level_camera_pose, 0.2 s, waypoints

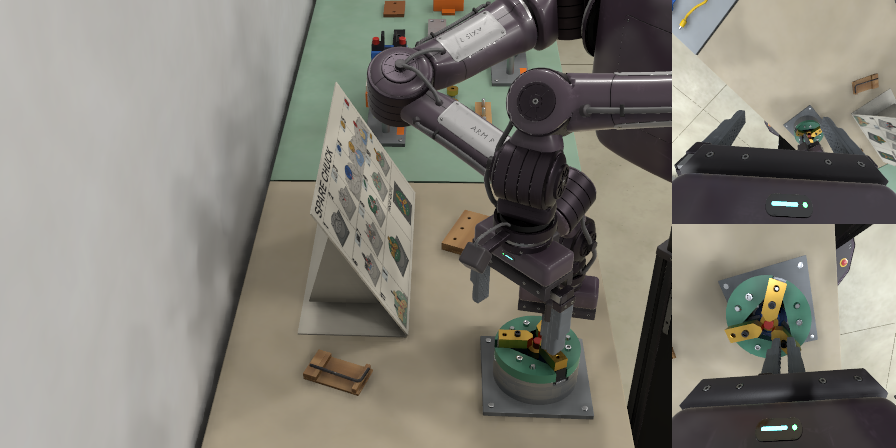R 276 1048 1051, -1 100 0, 97 1 -25, 9. L 175 794 839, 0 100 0, -63 0 78, 110. Base. Camera 1161, -3 61 79, 100 5 0
R569762513499600500597501475009 L544698460500600500437500578110 B500500500

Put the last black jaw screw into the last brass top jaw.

R569762513500600500591500459018 L544699460500600500437500578110
